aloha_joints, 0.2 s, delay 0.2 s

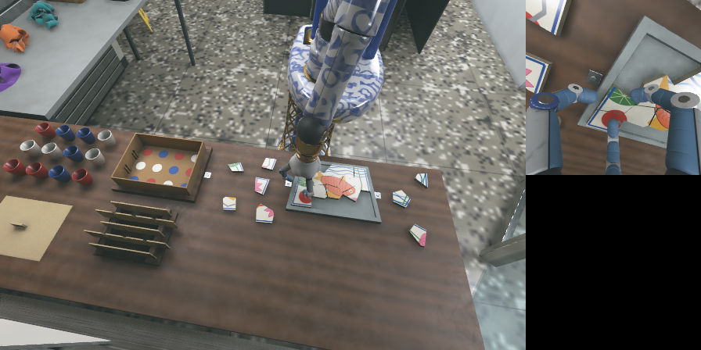R joints -6 41 -15 121 30 22 -117, 443 -41 38, 0 2 -100, 11 99 2, 53, tips 0 -33 134, 30 16 135, -32 18 138. Torso joints 588. Base. Camera 873 -97 753, -52 -8 -85, -15 99 0
[-0.100, 0.715, -0.256, 2.109, 0.530, 0.380, -2.050, 0.38, 0.000, -0.033, 0.134, 0.030, 0.016, 0.135, -0.032, 0.018, 0.138, 0.588, 0.000, 0.000, 0.000]

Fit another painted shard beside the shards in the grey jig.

[-0.062, 0.680, -0.354, 2.184, 0.663, 0.381, -1.930, 0.37, 0.000, -0.034, 0.135, 0.030, 0.017, 0.135, -0.030, 0.017, 0.136, 0.587, 0.000, 0.000, 0.000]
